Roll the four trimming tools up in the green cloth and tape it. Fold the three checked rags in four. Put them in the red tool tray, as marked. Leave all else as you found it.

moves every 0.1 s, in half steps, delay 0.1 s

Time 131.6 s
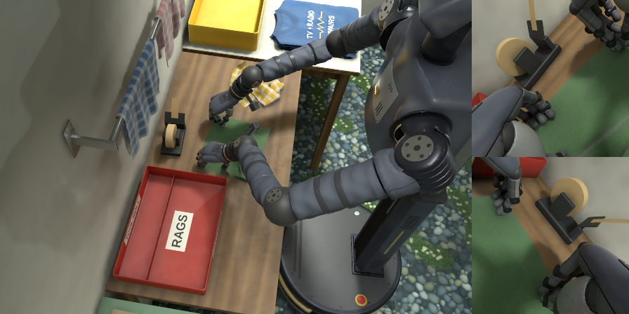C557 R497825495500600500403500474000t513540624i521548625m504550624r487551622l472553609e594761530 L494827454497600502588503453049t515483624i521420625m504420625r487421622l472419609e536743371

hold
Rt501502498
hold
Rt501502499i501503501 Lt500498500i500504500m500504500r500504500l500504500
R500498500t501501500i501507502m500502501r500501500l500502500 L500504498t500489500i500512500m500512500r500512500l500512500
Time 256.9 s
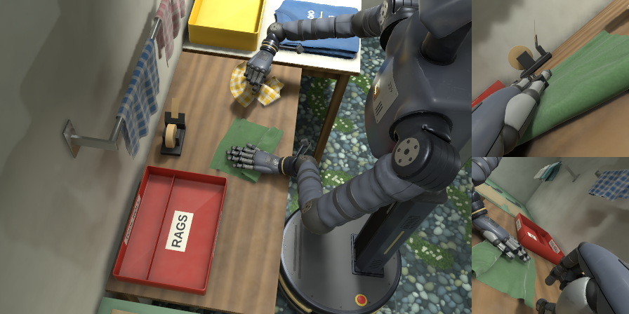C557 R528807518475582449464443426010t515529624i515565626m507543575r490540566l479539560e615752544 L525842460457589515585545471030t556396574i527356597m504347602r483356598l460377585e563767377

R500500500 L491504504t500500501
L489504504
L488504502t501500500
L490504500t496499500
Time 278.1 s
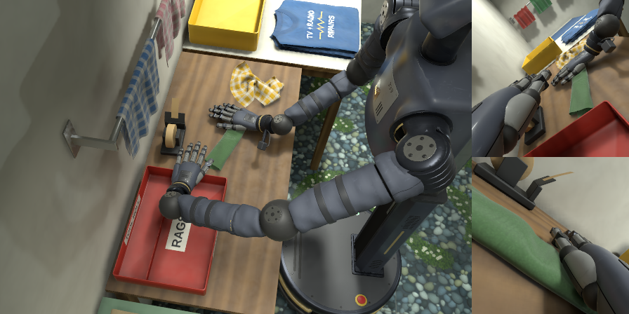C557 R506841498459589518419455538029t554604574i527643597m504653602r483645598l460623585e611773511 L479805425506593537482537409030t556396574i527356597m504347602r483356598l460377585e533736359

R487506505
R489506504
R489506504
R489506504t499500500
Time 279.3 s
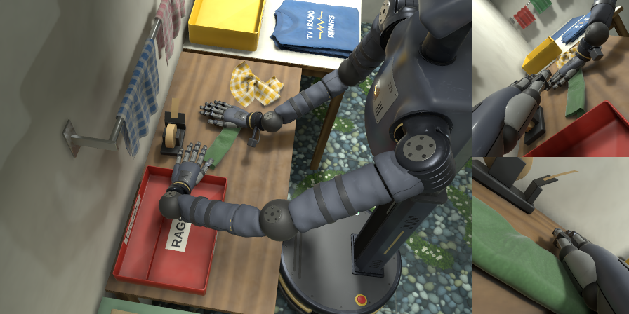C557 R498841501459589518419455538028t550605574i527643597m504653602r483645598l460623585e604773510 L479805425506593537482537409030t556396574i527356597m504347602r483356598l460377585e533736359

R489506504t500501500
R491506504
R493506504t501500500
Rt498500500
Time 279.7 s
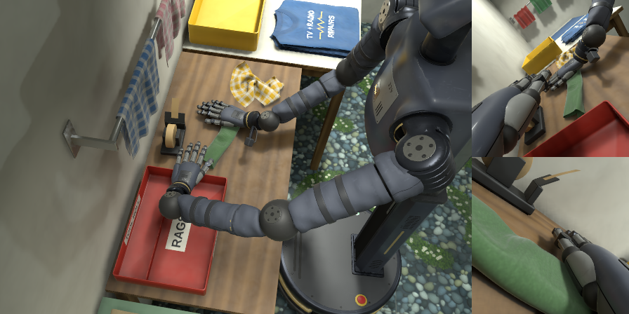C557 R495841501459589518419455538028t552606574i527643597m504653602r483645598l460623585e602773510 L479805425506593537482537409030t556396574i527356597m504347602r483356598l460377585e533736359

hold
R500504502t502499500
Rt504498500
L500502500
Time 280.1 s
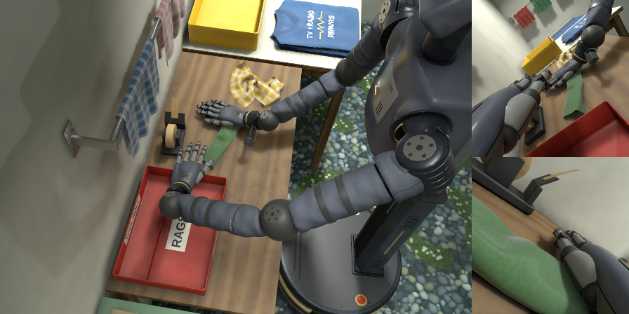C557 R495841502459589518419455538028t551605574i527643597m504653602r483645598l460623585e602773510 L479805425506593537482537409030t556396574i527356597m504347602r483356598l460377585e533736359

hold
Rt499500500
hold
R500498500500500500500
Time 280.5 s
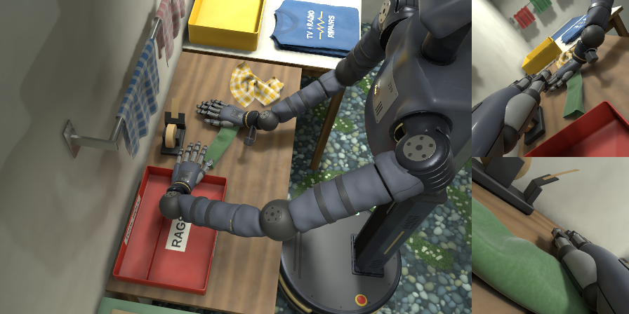C557 R495841502459589518419455538029t552605574i527643597m504653602r483645598l460623585e602772510 L479805425506593537482537409030t556396574i527356597m504347602r483356598l460377585e533736359

R500494500502500500500
R500486500
R502476500t503500501
R508478498t504499500
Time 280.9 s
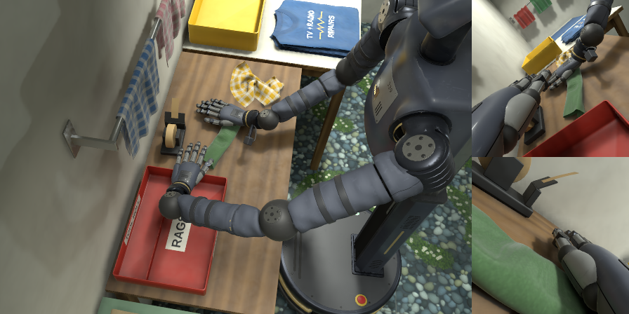C557 R495839502459589519419455537029t551605574i527643597m504653602r483645598l460623585e602772510 L479805425507593537482537409030t556396574i527356597m504347602r483356598l460377585e533736359

R520488496500500502500t502500500
R535498491t502500500
R550502486
R560502482
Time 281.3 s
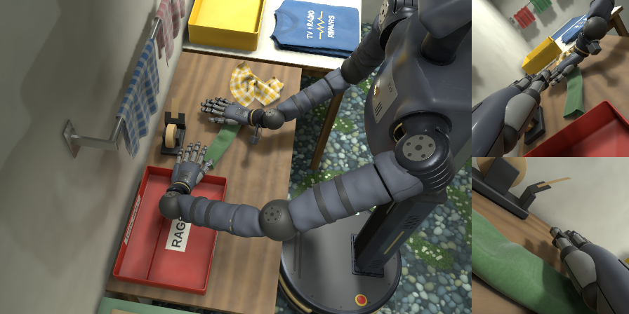C557 R502837500459589519419454537029t556604574i527643597m504653602r483645598l460623585e609773512 L479805425506593537482537409030t556396574i527356597m504347602r483356598l460377585e533736359

R560500482502500500500t498501500
R550504486t496501500
R537508490
R521512494t501500500
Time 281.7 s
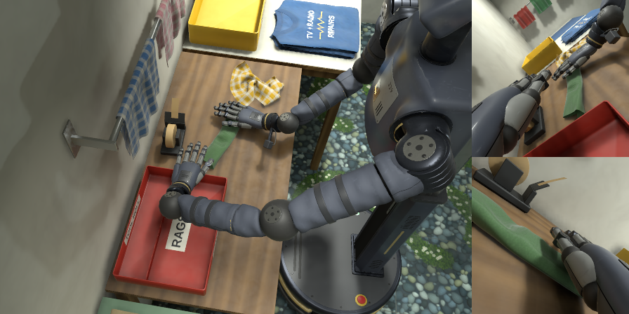C557 R513838497459589520419454537028t553605574i527643597m504653602r483645598l460623585e618773512 L479805425506593537482537409030t556396574i527356597m504347602r483356598l460377585e533736359

R509514496t503499500
R504512497
hold
hold
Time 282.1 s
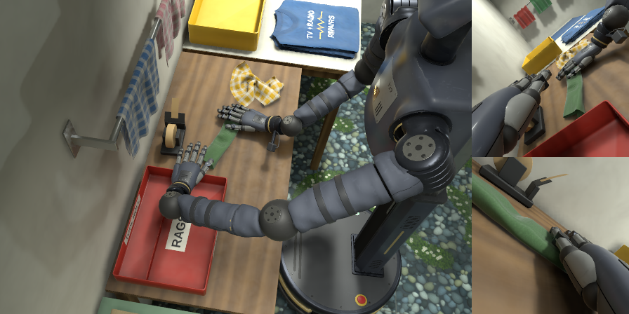C557 R514840496459589520419454537029t555604574i527643597m504653602r483645598l460623585e618773512 L479805425506593537482537409030t556396574i527356597m504347602r483356598l460377585e533736359

hold
R500502500
R500506500
R500510500
R498512500
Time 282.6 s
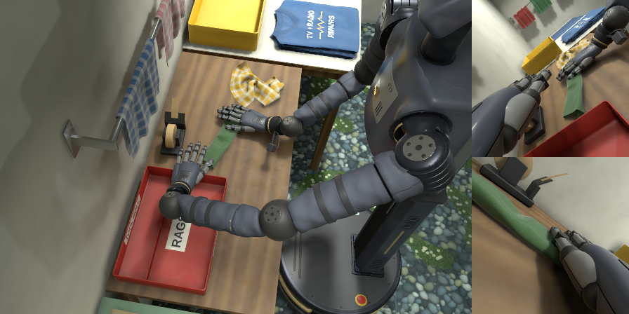C557 R514841496459589520419454537029t556604574i527643597m504653602r483645598l460623585e618773511 L479805425506593537482537409030t556396574i527356597m504347602r483356598l460377585e533736359

R495512503
R491510504
R489510504
R489508506t501498503
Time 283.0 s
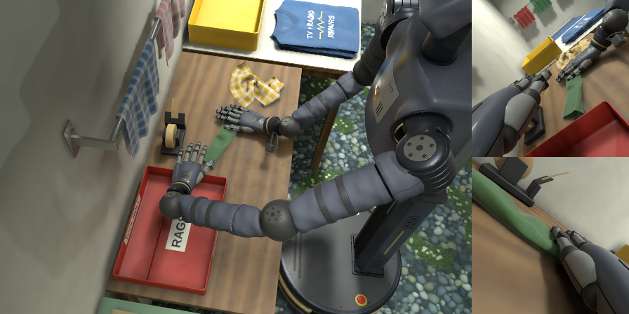C557 R512842497458589519420454537028t555605573i527643597m504653602r483645598l460623585e616773511 L479805425506593537482537409030t556396574i527356597m504347602r483356598l460377585e533736359

R489506506
R489508506
R489508504t501498503
R491506504
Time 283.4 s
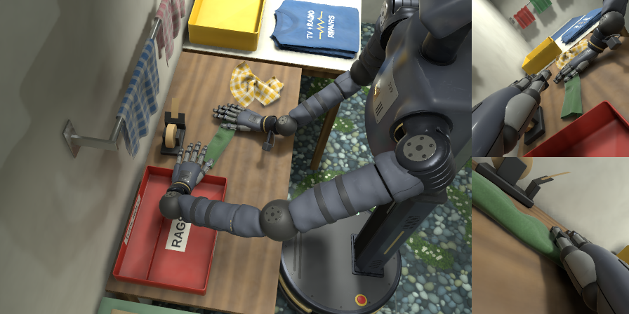C557 R509841498458589519420454537029t555605573i527643597m504653602r483645598l460623585e614773511 L479805425506593537482537409030t556396574i527356597m504347602r483356598l460377585e533736359

R489506506t501498503
R489506506t501498503
R489508506t502498503
R489508506t502497503
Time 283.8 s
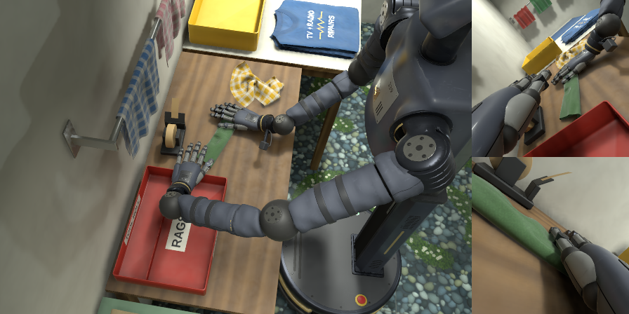C557 R507841498458589519420454537030t556604575i527643597m504653602r483645598l460623585e613773511 L479805425506593537482537409030t556396574i527356597m504347602r483356598l460377585e533736359

R489508506t502498502
R489508504t501498502
R489506504t501499501
R489506504
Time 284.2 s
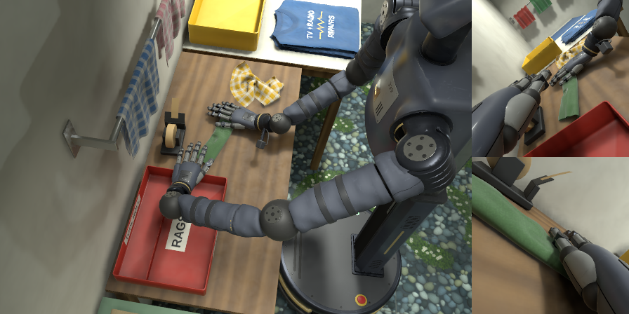C557 R504841500458589519420454537030t555603575i527643597m504653602r483645598l460623585e611773511 L479805425506593537482537409030t556396574i527356597m504347602r483356598l460377585e533736359

R489506504
R489506504
R489506504
R489506504
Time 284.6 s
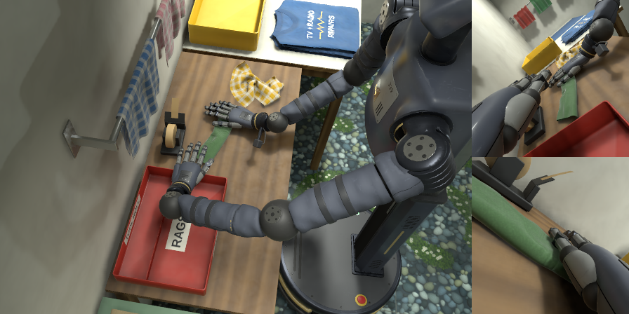C557 R502841500458589519419454537030t556603576i527643597m504653602r483645598l460623585e609773510 L479805425506593537482537409030t556396574i527356597m504347602r483356598l460377585e533736359

R489506504t501500500
R489506506t500500499
R489508506
R487506507t498501500
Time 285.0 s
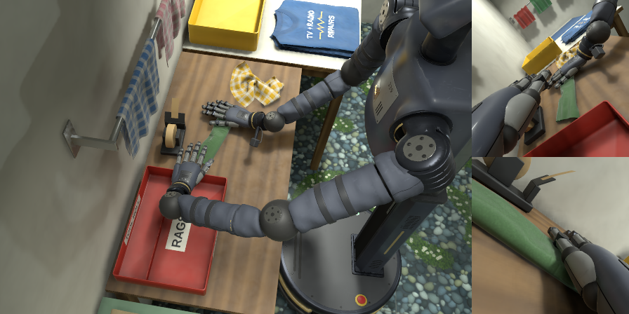C557 R499841501458589519419454537031t558603575i527643597m504653602r483645598l460623585e606773510 L479805425506593537482537409030t556396574i527356597m504347602r483356598l460377585e533736359

R487506507t493503500
R489506506t495502500
R489506506t499500500
R489504504t503499500
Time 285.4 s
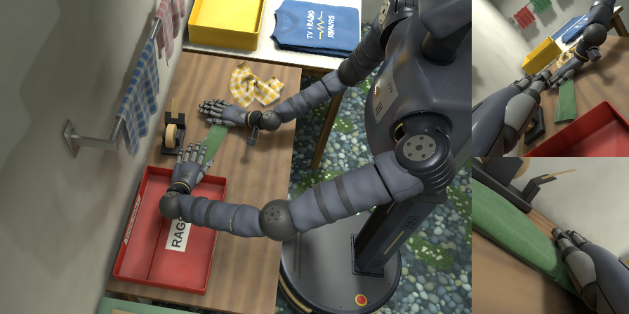C557 R496841503459589519419454537028t552605574i527643597m504653602r483645598l460623585e604773510 L479805425506593537482537409030t556396574i527356597m504347602r483356598l460377585e533736359

R489506504t505498500
R489506504
R489506504t503499500
R488506502
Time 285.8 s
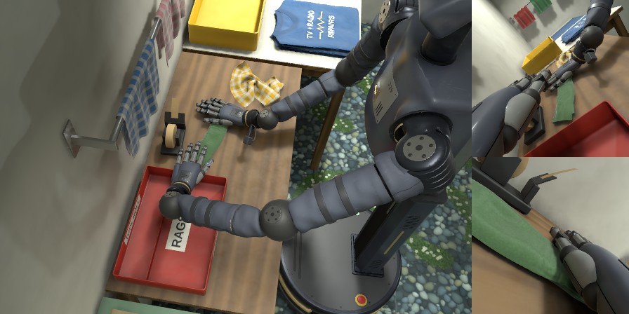C557 R494841504459589519419454537030t556604574i527643597m504653602r483645598l460623585e601772509 L479805425506593537482537409030t556396574i527356597m504347602r483356598l460377585e533736359

R487506505
R487506505
R489506504
R489506506t499500500
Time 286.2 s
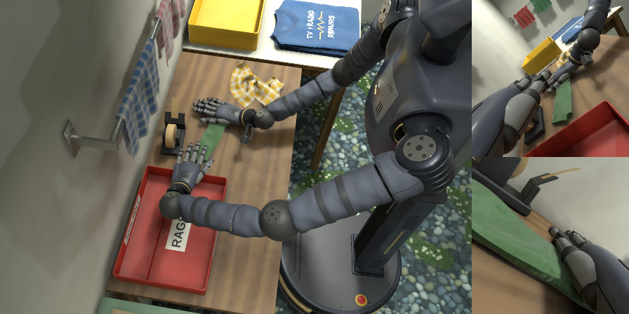C557 R491841504459589519419454537030t557603574i527643597m504653602r483645598l460623585e599772509 L479805425506593537482537409030t556396574i527356597m504347602r483356598l460377585e533736359

R489506506
R487506507
R489506504
R489506504
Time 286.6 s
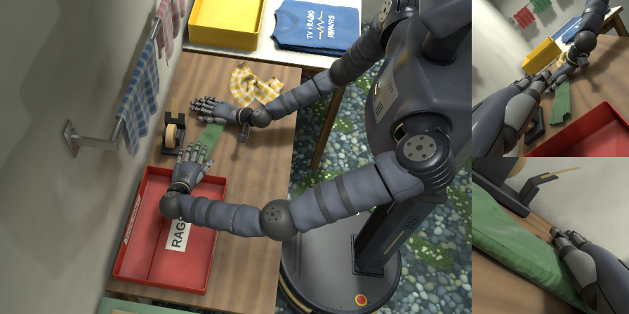C557 R489841505458589519419454537029t555604574i527643597m504653602r483645598l460623585e597772509 L479805425506593537482537409030t556396574i527356597m504347602r483356598l460377585e533736359

R489506504
R489506504
R493506504
R496506501
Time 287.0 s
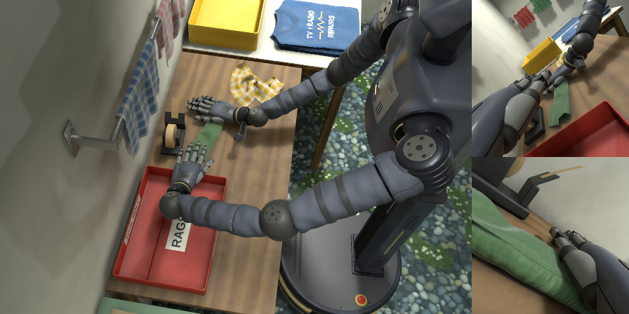C557 R486841506459589519419454537030t556604574i527643597m504653602r483645598l460623585e594771508 L479805425506593537482537409030t556396574i527356597m504347602r483356598l460377585e533736359

R498506500
hold
hold
hold
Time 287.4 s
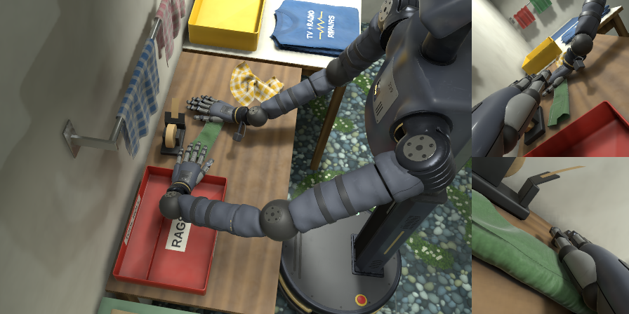C557 R486841507459589519419454537030t556604574i527643597m504653602r483645598l460623585e594771508 L479805425506593537482537409030t556396574i527356597m504347602r483356598l460377585e533736359

hold
Rt500500501
hold
hold
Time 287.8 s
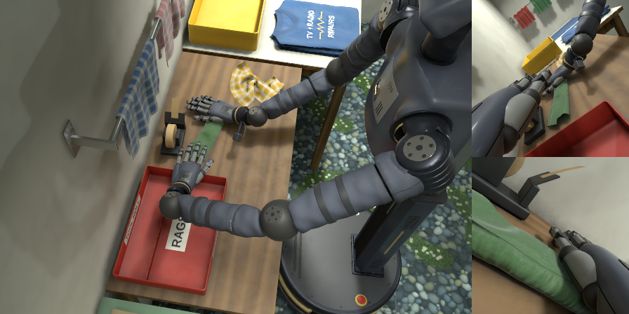C557 R485841506459589519419455537030t556604574i527643597m504653602r483645598l460623585e594771508 L479805425506593537482537409030t556396574i527356597m504347602r483356598l460377585e533736359

hold
Rt501500500
R498508502
R495508505t499500500
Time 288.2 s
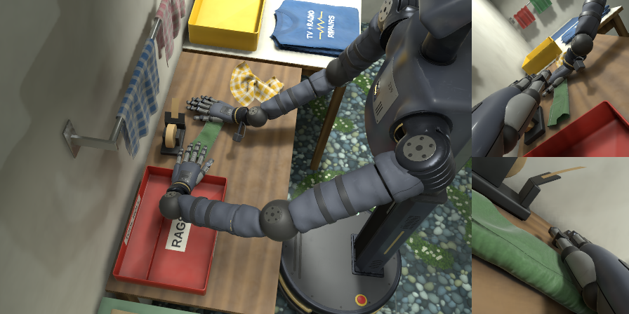C557 R485841506459589519419454537030t557603575i527643597m504653602r483645598l460623585e593771508 L479805425506593537482537409030t556396574i527356597m504347602r483356598l460377585e533736359

R493508506t497501500
R493508506t496502500
R493508506t498501500
R493508506
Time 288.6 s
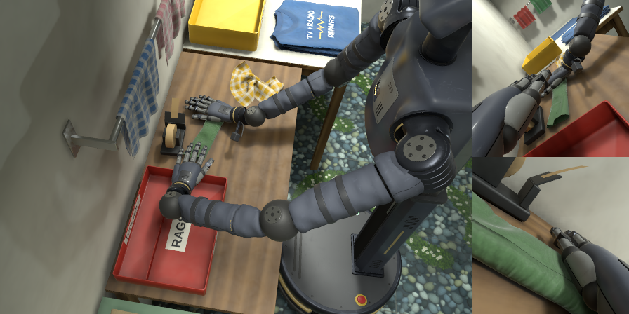C557 R483841507459589519419454537029t554605574i527643597m504653602r483645598l460623585e591771507 L479805425506593537482537409030t556396574i527356597m504347602r483356598l460377585e533736359

R493506506
R493506506t501499500
R495506505
hold
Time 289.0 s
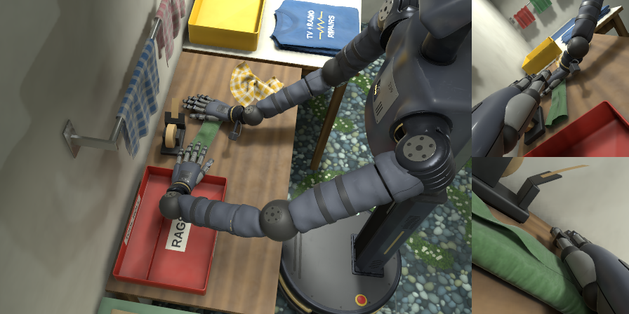C557 R482841508459589519419454537029t554604574i527643597m504653602r483645598l460623585e590770507 L479805425506593537482537409030t556396574i527356597m504347602r483356598l460377585e533736359

R500508500t502499500
hold
R502508500
Rt502500500
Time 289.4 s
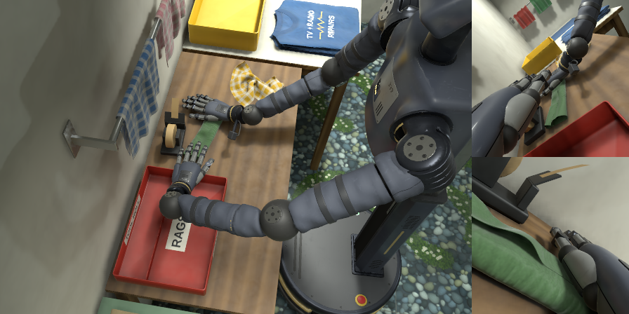C557 R481841508459589519419454537029t555604574i527643597m504653602r483645598l460623585e589770507 L479805425506593537482537409030t556396574i527356597m504347602r483356598l460377585e533736359

hold
R500498500500500500500
R502492502502500500500
R502482502
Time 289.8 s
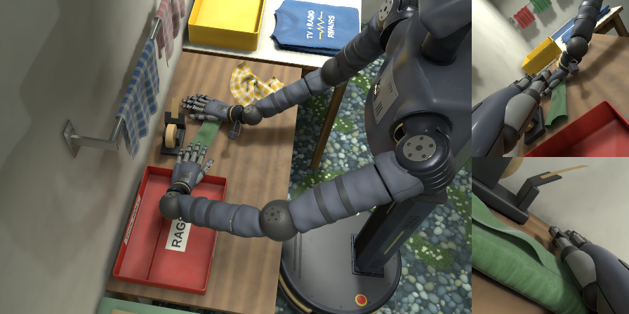C557 R481841508459589519419455537030t557604574i527643597m504653602r483645598l460623585e590770507 L479805425506593537482537409030t556396574i527356597m504347602r483356598l460377585e533736359

R502462500502498502500t499500500
R502448502500492502500
R503446505500482502500
R506450509500472502500
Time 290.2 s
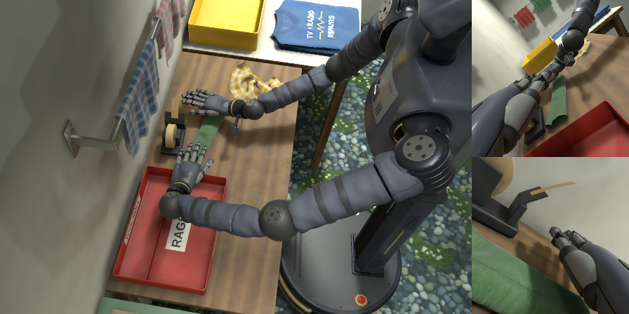C557 R482833508457589518418454534029t556604574i527643597m504653602r483645598l460623585e593770511 L479805425506593537482537409030t556396574i527356597m504347602r483356598l460377585e533736359

R511454512500468502500
R513458516500468502500
R516462517500468502500
R514464518499468504500
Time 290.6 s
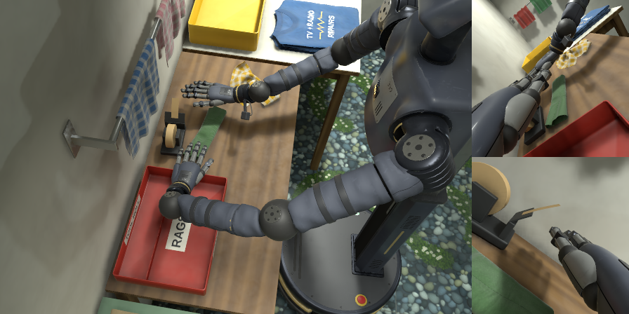C557 R484823510453588508413452514030t556604574i527643597m504653602r483645598l460623585e599765526 L479805425506593537482537409030t556396574i527356597m504347602r483356598l460377585e533736359

R514468518499468504500
R512468518500470502500
R508468519500470502500
R507470517498468502500
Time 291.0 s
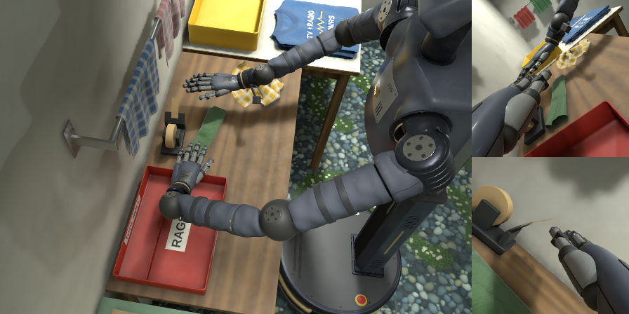C557 R487815514450587496414450491030t556604574i527643597m504653602r483645598l460623585e602754541 L479805425506593537482537409030t556396574i527356597m504347602r483356598l460377585e533736359

R505470515498468502500
R505470513498468502500
R505472513496468503500e501486514
R503472514496470503500
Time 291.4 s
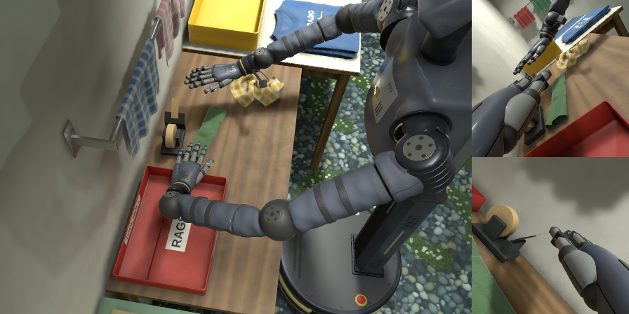C557 R488809517451585483419448472030t556604574i527643597m504653602r483645598l460623585e602749547 L479805425506593537482537409030t556396574i527356597m504347602r483356598l460377585e533736359

R503474514496470503500
R501472514496470503500
R502474512496468503500
R502474510498468502500
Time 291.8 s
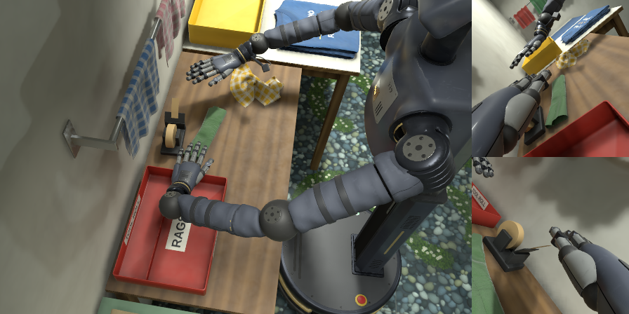C557 R488804519454584472427446457030t556604574i527643597m504653602r483645598l460623585e600748547 L479805425506593537482537409030t556396574i527356597m504347602r483356598l460377585e533736359

R500476510499468504500
R500478512496470503500
R500478510496470503500
R502480510498470502500
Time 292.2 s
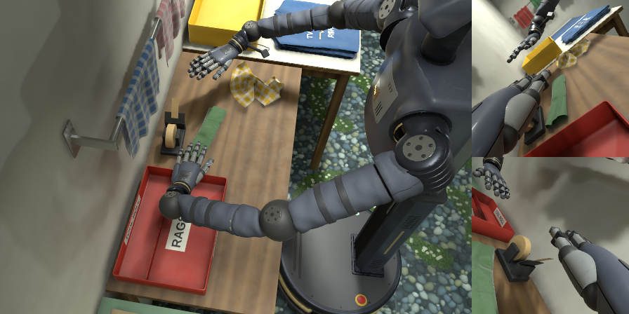C557 R489798521460582460442443441030t556604574i527643597m504653602r483645598l460623585e593745547 L479805425506593537482537409030t556396574i527356597m504347602r483356598l460377585e533736359

R502484508498472502500
R499486506498478502500
R499490504498484500500
R500494502500490500500
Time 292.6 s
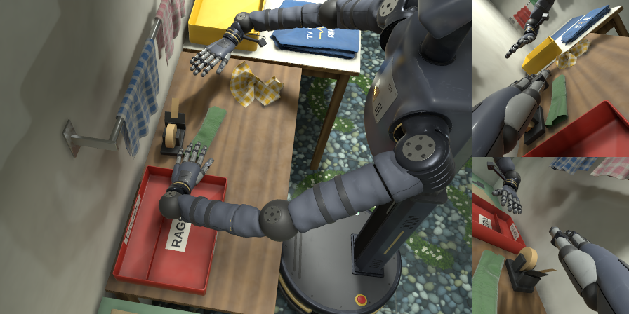C557 R489795522465581453453442434030t556604574i527643597m504653602r483645598l460623585e586744546 L479805425506593537482537409030t556396574i527356597m504347602r483356598l460377585e533736359

R500498500500496500500
hold
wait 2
Rt507495503i499497504m500496504
Rt521474516i495489512m499466522r500484513l500495505
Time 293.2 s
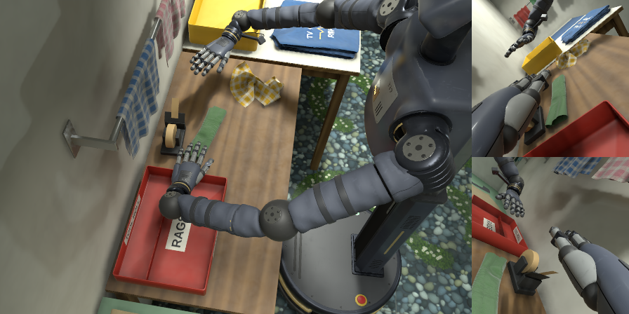C557 R489795522467581452455442432030t556604574i527643597m504653602r483645598l460623585e584743545 L479805425506593537482537409030t556396574i527356597m504347602r483356598l460377585e533736359

Rt518445535i491474522m500416515r503438522l504470518
Rt489420544i491472520m502401474r506404494l513431508
Rt444410534i494474514m502432451r507418458l517425475
Rt447439516m502476459r501460449l511451459
